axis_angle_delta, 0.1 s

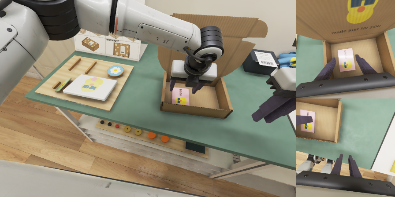R 386 -303 893, -1 0 -100, 1 -100 0, 24. L 516 -75 837, 34 0 -94, 1 -100 0, 82. Base. Head 9 53. Camera 144 12 1233, 60 10 -79, 16 -99 0

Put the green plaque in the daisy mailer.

right position: 0.0 0.0 0.0; gripper: 2.4
left position: -0.1 1.9 4.3; rotation: 0.00 0.00 1.00 0.5; gripper: 10.5
base: 0.0 0.0 0.0
